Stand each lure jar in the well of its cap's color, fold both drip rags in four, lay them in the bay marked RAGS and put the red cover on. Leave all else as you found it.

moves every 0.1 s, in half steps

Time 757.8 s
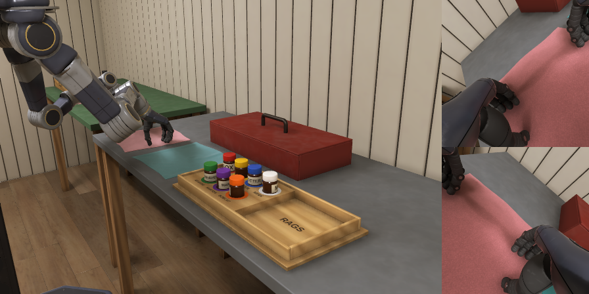C519 R434617621496600507576499565046t515516625i521577626m504578625r487578622l473580609e427572522 L410617665503600493404501470046t515484624i521423625m504423625r488422622l473420609e339585603

R500502500 L499508496m500500501
Rt500506500i500495500m500495500r500495500l500496500 Lt500495500i500504500m500504501r500505500l500504500
R500502500
Ri500494500m500495500r500495500 L498508498498500500500i500505500m500505500r500505500l500504500
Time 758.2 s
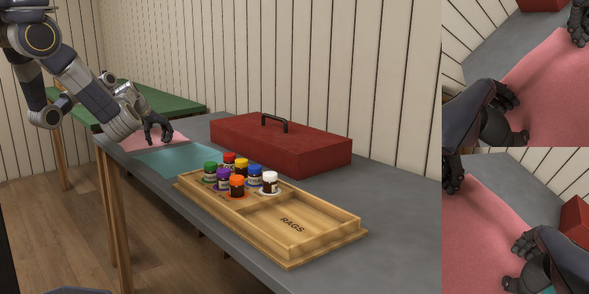C519 R434617621496600507576499565039t515520625i521574626m504574625r487574622l473577609e427572522 L410617665504600494404502470042t515483624i521426625m504425625r488426622l473423609e339585603

R498504498t500505500i500494500m500495500r500495500l500496500 Lt500495500i500504500m500505500r500506500l500504500
R498504498500500500500t500505500i500494500m500495500r500495500 Li500504500m500505500r500506500l500504500
R498506498i500494500m500495500r500495500l500496500 Li500504500m500504500r500506500l500504500
Rt500506500i500494500m500495500r500495500l500496500 Lt500495500i500504500m500504500r500506500l500504500
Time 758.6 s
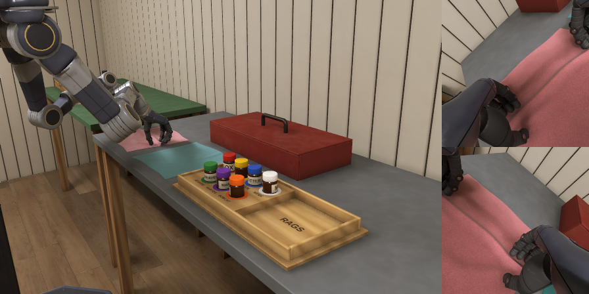C519 R433617621496600507576499565029t514524625i521567626m504569625r487569622l472573609e427572522 L410617665504600493405501470035t515481624i521431625m504430625r488432622l473428609e339585603

Rt501506500i500494500m500495500r500495500l500496500 Lt500495500i500504500m500504500r500506500l500505500
Rt501507500i500494500m500495500r500494500l500495500 Lt500494500i500504500m500504500r500506500l500505500
Rt500507499i500494500m500495500r500494500l500495500 Lt500494500i500504500m500504500r500506500l500505500
Rt500507499i500494499m500495500r500494500l500494500 Lt500493499i500504500m500504500r500506500l500505500
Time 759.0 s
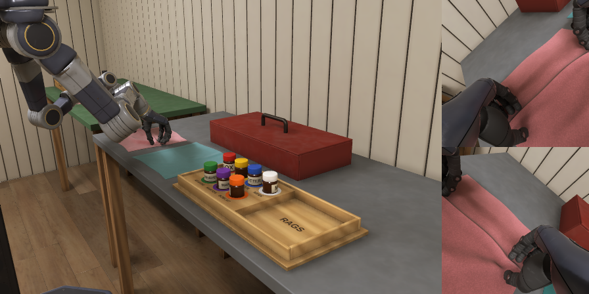C519 R433617621496600507576499565018t515529625i521560626m504563625r487562622l472567610e427572522 L410617665503600493405501470029t515479625i521436625m504435625r488440622l472434609e339585603

Rt500506499i500494499m500495500r500494500l500494500 Lt500493499i500504500m500504500r500506500l500506500
R500504498t500505500i500494500m500496500r500494500l500494500 Lt500498499i500504500m500504500r500506500l500506500
Rt500504500m500496500r500494500l500494500 L498506498i500505500m499504500r500506499l500506500
R498506498t500504500i500495500m500496500r500494500l500494500 Lt500501500i500505500r500506499l500506500
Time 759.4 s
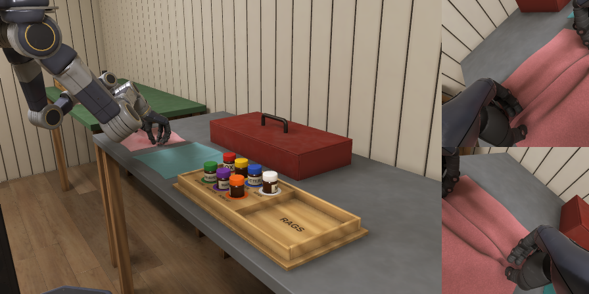C519 R434617621496600507576499565007t515534625i521554626m504558625r487555622l472560610e427572522 L410617665503600493404501470020t515475624i521441625m504440624r488447622l472441609e339585603

R499506496t500506500i500494499m500496500r500494500l500494500 Li500505500m500503501r500506500l500506500
Rt500505499i500494498m500495500r500494500l500494500 L498506498i500505500m500503501l500506500
Rt500502499m500495500l501494500 L498508498i500505500m500503501l500506500
Ri500498499m500495500l501495499 Li500506500m500504501l501505500
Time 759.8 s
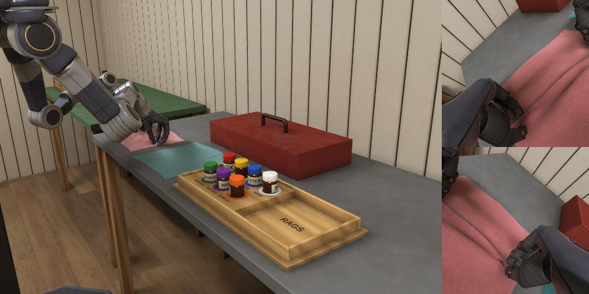C519 R434617621496600507576498565003t516534625i521551625m504554625r487548622l472552610e427572522 L410617665504600493405502470015t515475624i521446626m504444625r488453622l472448610e339585603

Rm500495500 Li500506499m500504500
Ri499500500m500495500 Li500506499m500504501
R499508496t500505499i499499500m500500499 Lm500504501
Rt500512497i499495498m500499499
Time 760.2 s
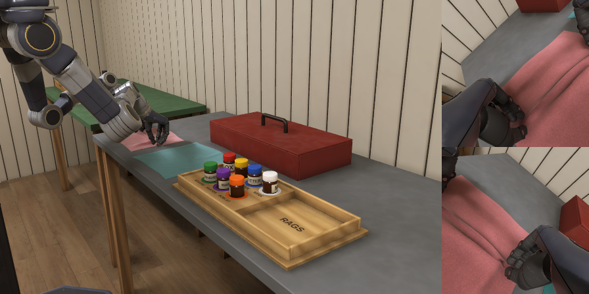C519 R434617621496600507576498565002t516533625i521551626m504549625r487547622l473549609e427572522 L410617665504600493405502470009t515475624i521453624m504450625r488453622l473451610e339585603

Rt501519494i499491497m500497498 Lt500497501
Rt501520493i499490496 Lt500489499i500502499m500499500
Rt501520493 Lt501482497i499505498m500501499
Rm500494497 Lt502478494i499507497m500504498
